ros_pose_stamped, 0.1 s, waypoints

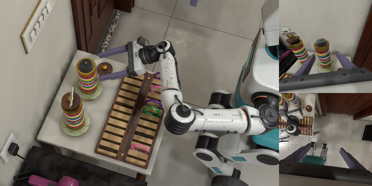R 408 -109 397, 0 0 -100, 0 -100 0, 128. L 668 196 162, 84 35 -41, 39 -92 1, 91. Base. Camera 337 941 1531, 10 -45 -89, -94 -33 6
right_pose: {position: {x: 0.4080, y: -0.1087, z: 0.3973}, orientation: {x: -1.000, y: 0.000, z: 0.000, w: 0.000}}
right_gripper: {position: 0.1280}
left_pose: {position: {x: 0.6682, y: 0.1961, z: 0.1621}, orientation: {x: -0.824, y: -0.169, z: -0.531, w: 0.104}}
left_gripper: {position: 0.0908}
base: {forward: 0.0000, left: 0.0000, turn_left: 0.000}

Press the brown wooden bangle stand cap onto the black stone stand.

right_pose: {position: {x: 0.4078, y: -0.1095, z: 0.3969}, orientation: {x: -1.000, y: 0.000, z: 0.000, w: 0.000}}
left_pose: {position: {x: 0.6755, y: 0.1457, z: 0.1121}, orientation: {x: -0.875, y: -0.142, z: -0.457, w: 0.073}}
left_gripper: {position: 0.0508}
base: {forward: -0.0002, left: 0.0000, turn_left: 0.000}
